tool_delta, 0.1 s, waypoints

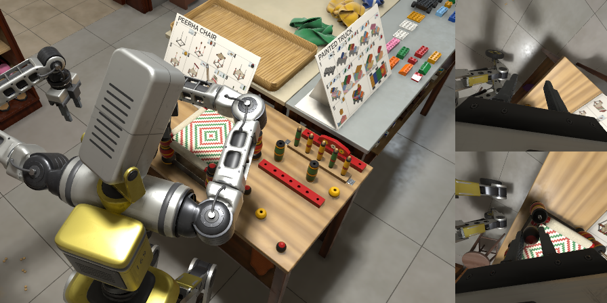R -194 983 869, -1 100 0, -3 0 100, 30. L -501 957 928, 0 100 0, 27 0 96, 54. Base. Camera 1899, 0 78 62, 100 0 0

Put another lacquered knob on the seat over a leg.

R525520505499500488491 L500500500500500501500 B500500500
